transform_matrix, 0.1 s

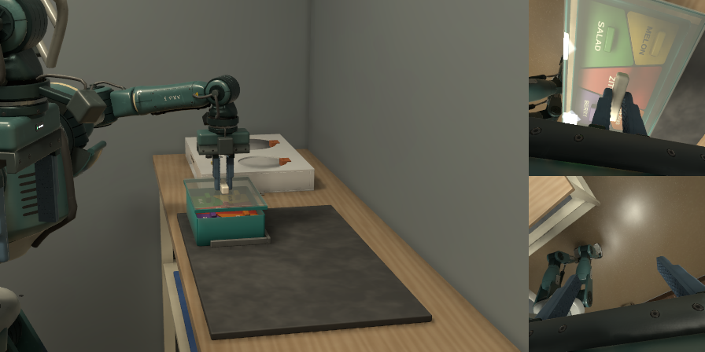R 291 -442 335, 0 0 -100, 0 -100 0, 110. L 307 502 116, 0 0 -100, 94 33 0, 15. Base. Camera 643 -1170 603, -14 95 -26, 99 15 0
right matrix: 1.000 0.001 0.000 0.291 0.001 -1.000 0.000 -0.442 0.000 0.000 -1.000 0.335; gripper: 0.110
left matrix: -0.334 0.943 -0.002 0.307 0.943 0.334 -0.002 0.502 -0.001 -0.002 -1.000 0.116; gripper: 0.015
base: 0.000 0.000 0.000

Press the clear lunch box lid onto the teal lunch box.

right matrix: 1.000 0.001 0.000 0.291 0.001 -1.000 0.000 -0.442 0.000 0.000 -1.000 0.334
left matrix: -0.334 0.942 -0.002 0.307 0.942 0.334 -0.001 0.502 -0.001 -0.002 -1.000 0.114; gripper: 0.000
